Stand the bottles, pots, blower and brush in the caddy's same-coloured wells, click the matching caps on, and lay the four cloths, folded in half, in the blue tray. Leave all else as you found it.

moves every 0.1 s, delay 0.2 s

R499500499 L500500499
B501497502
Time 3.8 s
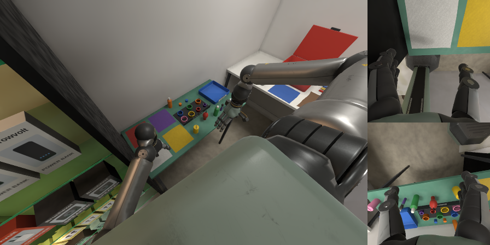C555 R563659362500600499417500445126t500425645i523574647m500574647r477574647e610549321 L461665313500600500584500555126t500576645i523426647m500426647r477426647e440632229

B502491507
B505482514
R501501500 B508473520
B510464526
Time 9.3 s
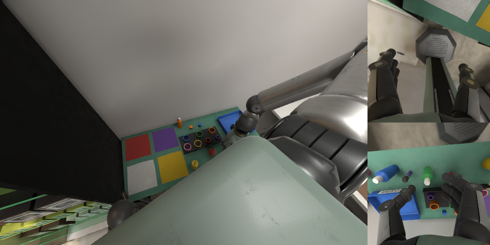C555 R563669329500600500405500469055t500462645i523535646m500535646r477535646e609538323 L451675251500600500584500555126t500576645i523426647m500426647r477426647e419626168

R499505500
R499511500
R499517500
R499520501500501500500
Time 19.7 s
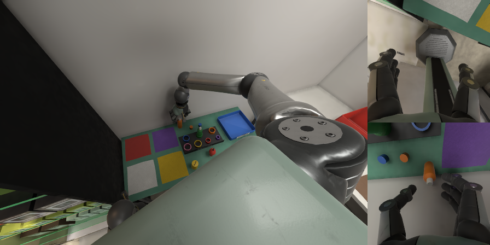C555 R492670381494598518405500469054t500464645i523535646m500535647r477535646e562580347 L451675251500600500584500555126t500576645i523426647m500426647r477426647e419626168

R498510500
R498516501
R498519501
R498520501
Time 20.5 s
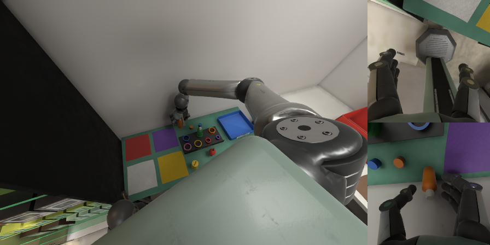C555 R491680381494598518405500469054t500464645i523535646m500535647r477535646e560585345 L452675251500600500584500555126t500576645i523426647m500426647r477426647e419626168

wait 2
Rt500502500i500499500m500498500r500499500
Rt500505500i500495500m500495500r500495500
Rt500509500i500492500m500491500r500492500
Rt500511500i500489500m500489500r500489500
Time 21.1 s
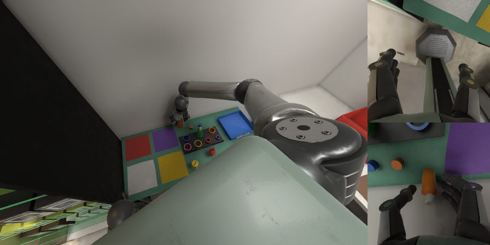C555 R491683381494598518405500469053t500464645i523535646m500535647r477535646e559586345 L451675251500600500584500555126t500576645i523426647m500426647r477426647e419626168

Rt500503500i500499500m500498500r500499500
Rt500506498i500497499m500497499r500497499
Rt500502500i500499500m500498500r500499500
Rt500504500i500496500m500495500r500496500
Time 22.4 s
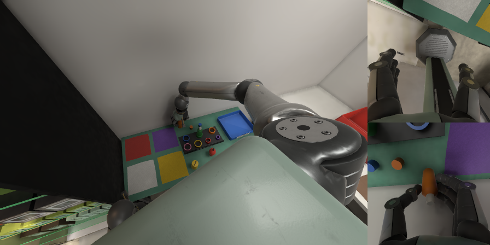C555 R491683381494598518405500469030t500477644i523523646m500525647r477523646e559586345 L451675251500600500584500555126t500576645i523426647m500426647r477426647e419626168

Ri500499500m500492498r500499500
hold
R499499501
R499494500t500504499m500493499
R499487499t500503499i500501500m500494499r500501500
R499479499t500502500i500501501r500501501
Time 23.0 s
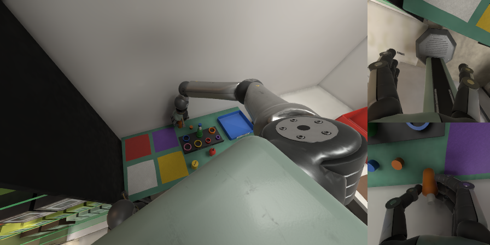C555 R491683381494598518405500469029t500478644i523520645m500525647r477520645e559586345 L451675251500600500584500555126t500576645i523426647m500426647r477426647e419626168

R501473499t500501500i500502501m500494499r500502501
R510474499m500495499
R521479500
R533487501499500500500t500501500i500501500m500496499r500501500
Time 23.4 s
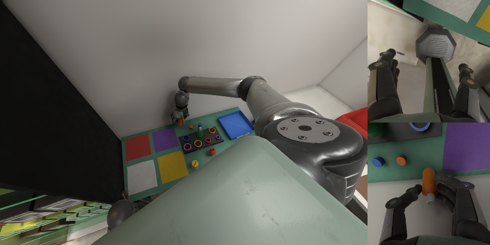C555 R492674381494598518405500469030t500477645i523521646m500525647r477521646e562582346 L452675251500600500584500555126t500576645i523426647m500426647r477426647e419626168

R542494503
R546499503499500501500
R546498503t500501499i500501500r500501500
R546498501
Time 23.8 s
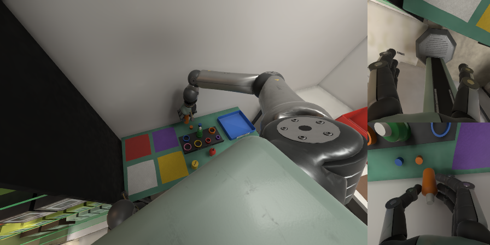C555 R505668381494598518405499469030t500477645i523522646m500525647r477522646e574577344 L452675251500600500584500555126t500576645i523426647m500426647r477426647e419626168

R545498498m500497499
R543500491500500501500t500502499m500496499
R542501484t500505499i500498500m500495499r500498500
R538501480t500508498i500497499m500494498r500497499
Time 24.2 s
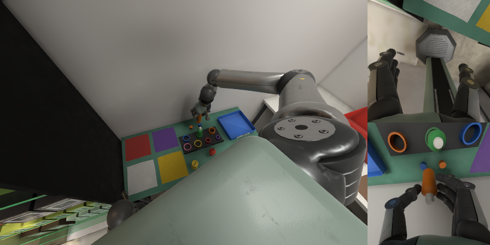C555 R526667381493598517405498469031t500476645i523523646m500524647r477523646e591571337 L451675251500600500584500555126t500576645i523426647m500426647r477426647e419626168

R531502478m500493498
R522506481m500494498
R515510487t500504499m500494499
R507512494t500502500i500501501m500495499r500501501
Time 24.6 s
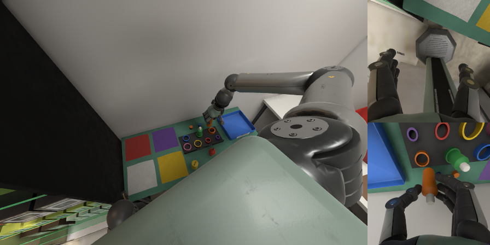C555 R541668374492598518405497469029t500477645i523521646m500524647r477521646e604562328 L451675251500600500584500555126t500576645i523426647m500426647r477426647e419626168

R502512499t500501500
R499508500m500495499
Ri500501500r500501500
Rt500501499m500496499
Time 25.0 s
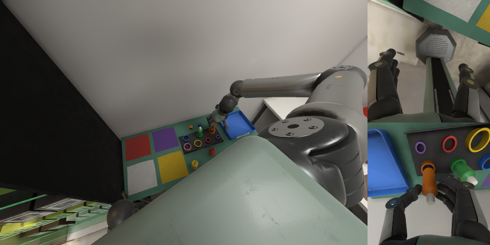C555 R547673369492598517405497469030t500477645i523521646m500525647r477521646e606561326 L451675251500600500584500555126t500576645i523426647m500426647r477426647e419626168

hold
R499500500i500501500r500501500
R499502500499500499500
R498504500499500498500t500504499i500499500m500495499r500499500
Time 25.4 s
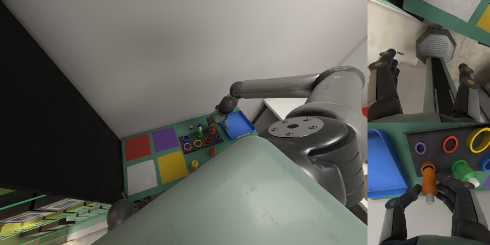C555 R547673369492598517405497469031t500476645i523522646m500525647r477522646e606562326 L451675251500600500584500555126t500576645i523426647m500426647r477426647e419626168

R497505500t500506499i500498500m500494499r500498500
R498506500500500499500m500493498
R499507500
R499508500t500504499m500494499
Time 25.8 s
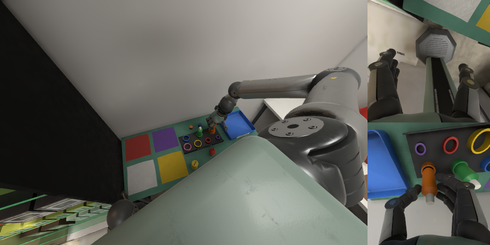C555 R547674369493598516405498469030t500476645i523522646m500524647r477522646e605563327 L451675251500600500584500555126t500576645i523426647m500426647r477426647e419626168

R499508500t500502499i500501500m500495499r500501500
R498508500
R499507500t500501500m500495499
R499507500i500501500r500501500
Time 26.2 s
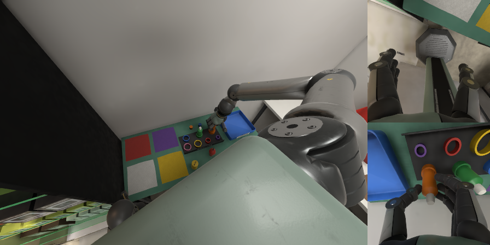C555 R547678369494598516405499469030t500477645i523520646m500525647r477520646e604565327 L451675251500600500584500555126t500576645i523426647m500426647r477426647e419626168

Rm500496499
hold
R499500500
hold
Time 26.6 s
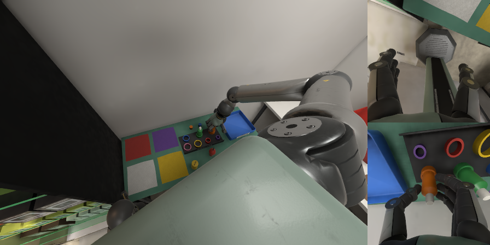C555 R547681369494598516405499469030t500476645i523522646m500524647r477522646e603566327 L451675251500600500584500555126t500576645i523426647m500426647r477426647e419626168

Ri500501500r500501500
Rt500502499
Rt500501500m500498500
Rt500500501i500499500m500499500r500499500
Rt500499500i500499500m500501500r500499500
Ri500501500r500501500
Rt500499500i500502500m500502500r500502500
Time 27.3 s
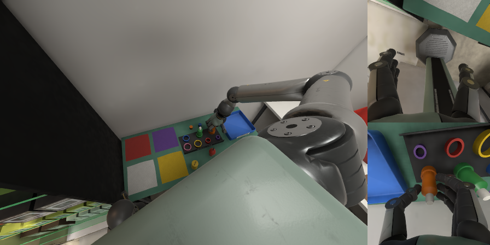C555 R547681369494598517405499469031t500476646i523523646m500524648r477523646e603566327 L451675251500600500584500555126t500576645i523426647m500426647r477426647e419626168

Rt500498500i500503500r500503500
Rt500494500i500505500m500505500r500505500
Rt500491499i500508500m500507499r500508500
Rt500489499i500511500m500509499r500511500
Rt500492499i500508500m500506499r500508500
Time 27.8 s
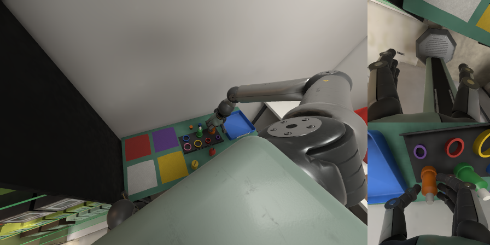C555 R547681369494598517405499469036t500474646i523525646m500527648r477525646e603566327 L451675251500600500584500555126t500576645i523426647m500426647r477426647e419626168

hold
Rt500498500
hold
hold
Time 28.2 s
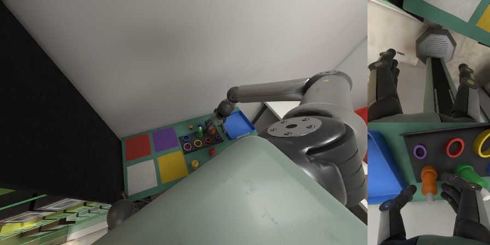C555 R547681369494598517405499469053t500464645i523534646m500535647r477534646e603566327 L451675251500600500584500555126t500576645i523426647m500426647r477426647e419626168

R498494500
R498487500
R499480501
R499475501
R500471499
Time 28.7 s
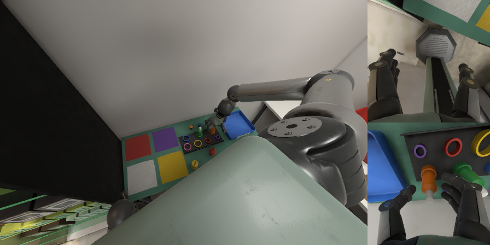C555 R547678369494598517405499469054t500463645i523535646m500535647r477535646e604565327 L451675251500600500584500555126t500576645i523426647m500426647r477426647e419626168

R503471497500499500500
R509480493499494499500
R516491488498489498500
R521497485498487498500
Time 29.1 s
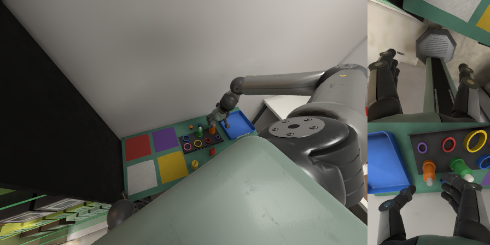C555 R547668369493598517405499469054t500463645i523535646m500535647r477535646e608559325 L451675251500600500584500555126t500576645i523426647m500426647r477426647e419626168

R524500483498486497500
R525501482497485497500
R526501482497485497500
R525500483498485498500e511484484
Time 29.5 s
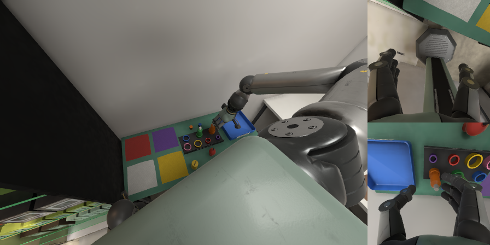C555 R555664363494599514411500454054t500463645i523535646m500535647r477535646e612551319 L451675251500600500584500555126t500576645i523426647m500426647r477426647e419626168

R526500482498485498500
R525500482498485498500
R526501481497486497500
R525501483498486497500
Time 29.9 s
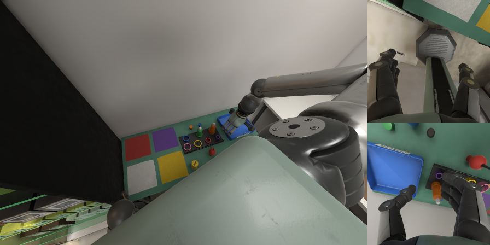C555 R569664354495600508426502433054t500463645i523535646m500535647r477535646e616545313 L451675251500600500584500555126t500576645i523426647m500426647r477426647e419626168

R525501483498485497500
R525500483498485498500
R524500482498486498500
R522500484498488498500
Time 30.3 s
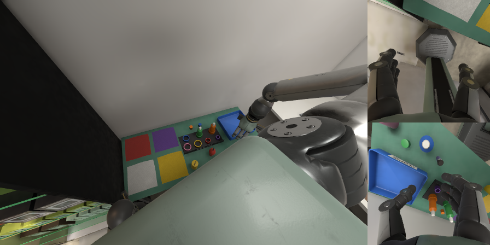C555 R580664346497600504443502418054t500463645i523535646m500535647r477535646e619538308 L451675251500600500584500555126t500576645i523426647m500426647r477426647e419626168

R519502487498489498500
R514507490499493498500
R510511493499497499500
R506513495
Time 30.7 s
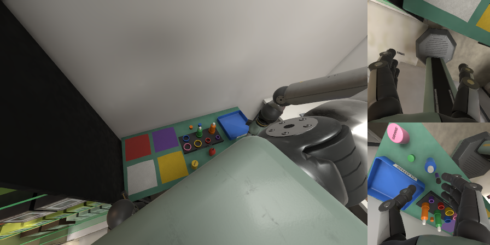C555 R591665339499600501460500409054t500463645i523535646m500535647r477535646e619533304 L451675251500600500584500555126t500576645i523426647m500426647r477426647e419626168

R503511498
R501506499
hold
hold
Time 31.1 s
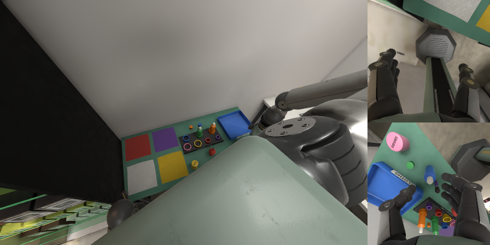C555 R594670336500600500462500407054t500463645i523535646m500535647r477535646e619534305 L451675251500600500584500555126t500576645i523426647m500426647r477426647e419626168

R499505499
R499510499
R499516500
R500519500
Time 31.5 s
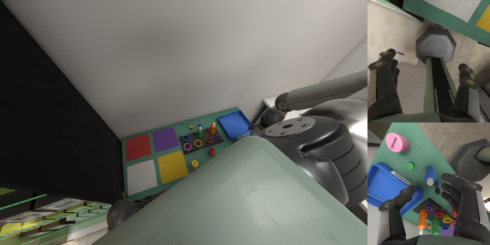C555 R595671336500600500462500407054t500463645i523535646m500535647r477535646e619535306 L451675251500600500584500555126t500576645i523426647m500426647r477426647e419626168

R500521499
R500519499
R500514499
R500510500
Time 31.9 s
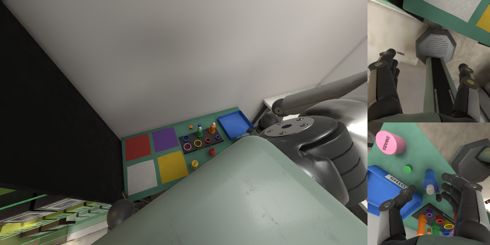C555 R595679336500600500462500407054t500463645i523535646m500535647r477535646e618540310 L451675251500600500584500555126t500576645i523426647m500426647r477426647e419626168

R499505500
hold
hold
Rt500502500i500498500m500498500r500498500
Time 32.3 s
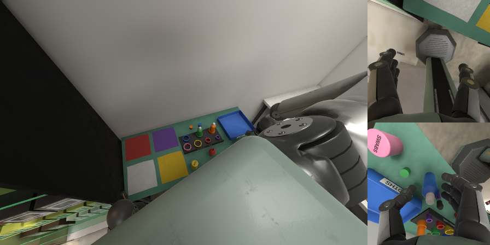C555 R595684336500600500462500407054t500463645i523535646m500535647r477535646e617543312 L451675251500600500584500555126t500576645i523426647m500426647r477426647e419626168

Rt500505500i500495500m500495500r500495500
Rt500509500i500492500m500491500r500492500
Rt500511500i500489500m500489500r500489500
Rt500502500i500499500m500499500r500499500
Rt500506499i500497500m500497500r500497500
